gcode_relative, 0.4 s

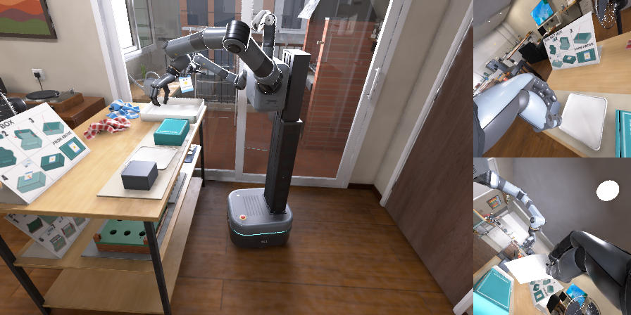R 497 -327 298, 37 77 -53, 7 54 84, 0, tips 17 40 123, 24 53 124, 6 51 124, -12 46 120. L 598 169 293, 6 5 -100, -83 -56 -8, 29, tips 17 -24 124, 26 -70 125, 6 -69 125, -15 -70 121. Base. Camera 420 1329 679, -15 -84 -52, -99 15 4

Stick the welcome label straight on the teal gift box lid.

T1 G91 G1 X49.9 Y45.4 Z-6.8 A9.2 B0.3 C-15.2 S0.0
T1 M100 (thumb) -0.2 -3.2 1.0
T1 M100 (index) 0.0 1.5 1.3
T1 M100 (middle) 0.0 1.6 1.5
T2 G91 G1 X4.9 Y-20.5 Z-17.9 A-0.4 B1.8 C-7.9 S13.0
T2 M100 (thumb) 0.0 -4.4 0.1
T2 M100 (index) -0.7 7.7 0.2
T2 M100 (middle) 0.0 5.8 0.1
T2 M100 (ring) 0.6 5.8 0.1
